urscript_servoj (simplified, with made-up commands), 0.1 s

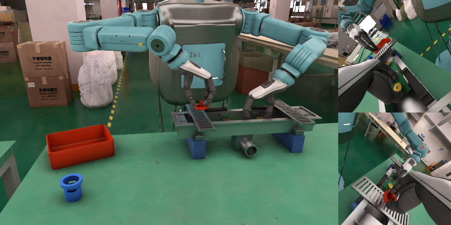R joints 90 56 -85 110 105 -54 -31, 454 -150 169, 1 5 -100, 18 98 5, 20, tips 15 30 124, 22 65 125, 4 64 125. L joints 84 29 -86 83 107 -62 -54, 490 50 101, 0 0 -100, 18 98 0, 36, tips 15 -21 124, 21 -74 125, 4 -71 125. Torso joints 289. Base. Camera 1185 -458 438, -90 26 -36, 28 96 -1
right: servoj([1.5724, 0.9736, -1.4901, 1.9247, 1.8246, -0.9474, -0.5483])
right: rq_move(202)
right: set_thumb([0.015, 0.030, 0.124])
right: set_index([0.022, 0.065, 0.125])
right: set_middle([0.004, 0.064, 0.125])
left: servoj([1.4656, 0.4987, -1.4974, 1.4555, 1.8709, -1.0775, -0.9409])
left: rq_move(158)
left: set_thumb([0.015, -0.021, 0.124])
left: set_index([0.021, -0.074, 0.125])
left: set_middle([0.004, -0.071, 0.125])
set_torso([0.289])
set_base([0.000, 0.000, 0.0000])

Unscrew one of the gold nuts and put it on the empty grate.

right: servoj([1.5738, 0.9764, -1.4883, 1.9265, 1.8271, -0.9485, -0.5492])
right: set_thumb([0.015, 0.029, 0.124])
left: servoj([1.4879, 0.5048, -1.5367, 1.5226, 1.8585, -1.0324, -0.8785])
left: rq_move(191)
left: set_thumb([0.015, -0.023, 0.124])
left: set_index([0.021, -0.072, 0.125])
left: set_middle([0.004, -0.072, 0.125])
set_torso([0.288])
set_base([0.000, 0.000, -0.0001])
